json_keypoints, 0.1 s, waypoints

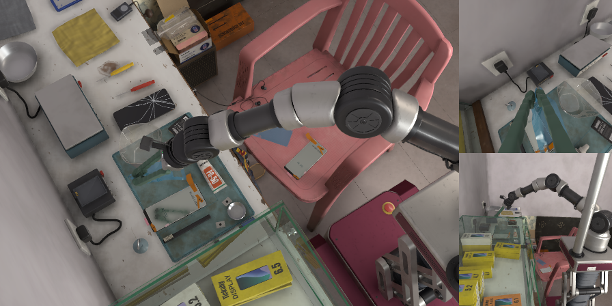R 546 658 1096, 27 56 -78, 90 -43 0, 1. Camera 45 680 2442, 31 -16 -94, -52 -85 -2
{"arm": {"points": [513.8, 590.8, 1189.3, 536.6, 663.0, 1095.6, 555.8, 653.9, 1095.7]}}

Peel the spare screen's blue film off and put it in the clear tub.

{"arm": {"points": [564.1, 577.7, 1193.3, 592.1, 648.9, 1100.4, 609.7, 639.3, 1100.5]}}
